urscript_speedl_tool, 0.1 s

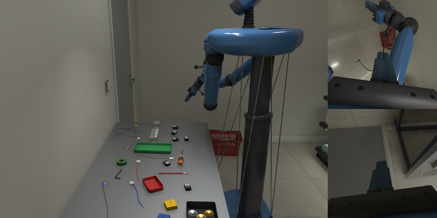R 185 740 2456, -59 81 -6, 11 0 -99, 0. L 323 504 2266, 0 72 70, 45 -62 64, 0. Base. Camera 853, -1 32 95, 100 2 0

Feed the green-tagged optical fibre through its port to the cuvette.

speedl(in_tool([0.000, 0.000, 0.000, 0.00, 0.00, 0.00]), a=5) # right
rq_move(255) # right
speedl(in_tool([-0.046, 0.028, -0.010, 0.02, 0.00, 0.26]), a=5) # left
rq_move(255) # left
set_base([0.000, 0.000, 0.00])
